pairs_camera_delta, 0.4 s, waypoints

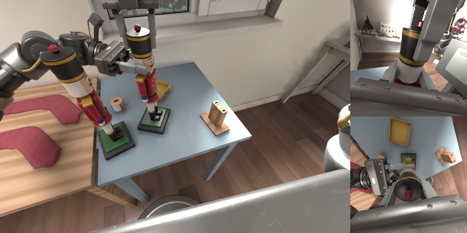R -88 -187 342, 0 63 78, 100 -1 1, 56. L -82 -149 387, 97 22 -4, -20 76 -61, 51. Base. Camera 475, 0 -63 -78

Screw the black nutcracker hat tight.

R: position x=-1 y=+0 z=+0 rotation rx=+0.4 ry=+32.2 rz=+40.1 grip=-6 | L: position x=-1 y=+0 z=+0 rotation rx=+0.0 ry=+0.0 rz=-0.1 grip=-5 | base forward=+0 left=+0 turn_left=+0.0
